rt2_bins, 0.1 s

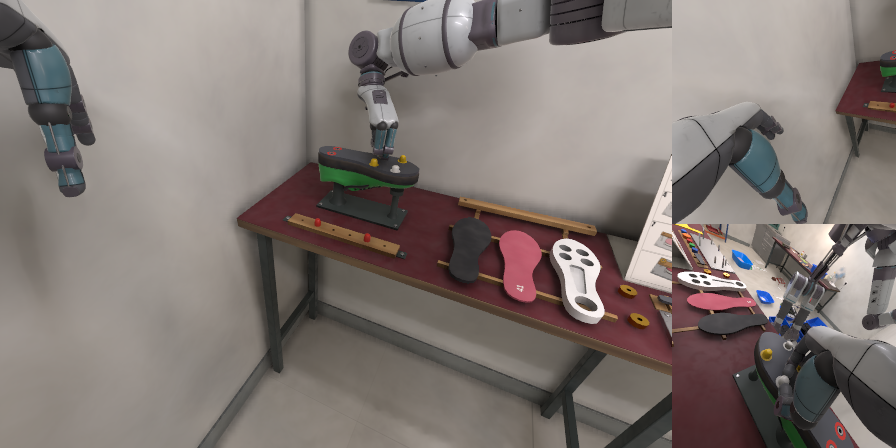R 707 -315 158, 0 -1 -100, -92 39 -1, 3, tips 24 40 133, 27 72 135, 9 54 90. L 538 271 336, 0 0 -100, -100 0 0, 119, tips 21 13 152, 30 -130 154, 6 -130 154. Base. Camera 86 195 497, 69 -43 -58, -50 -86 4

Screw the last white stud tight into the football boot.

0 129 128 128 128 128 84 255 128 128 128 128 128 128 128 128 127 128 128 128 128 128 128 0 128 128 128 128 128 128 128 128 128 128 128 128
